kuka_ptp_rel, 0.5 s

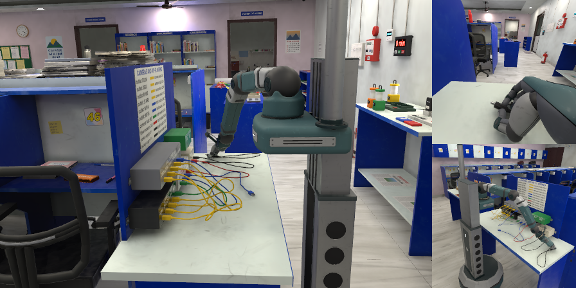R joints 68 87 59 -19 53, 373 -679 5, 60 -20 -78, -30 -95 1, 2, tips 18 34 106, 18 57 108, 6 44 68. Torso joints 768. Base. Camera 189 1177 546, 8 -97 -24, -100 -7 -3

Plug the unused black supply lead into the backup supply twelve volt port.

PTP_REL {A1 0.11, A2 -0.24, A3 0.29, A4 -0.07, A5 -0.06}
GRIP(0.0)
SET_thumb({thumb_x -1.2, thumb_y -0.6, thumb_z -0.1})
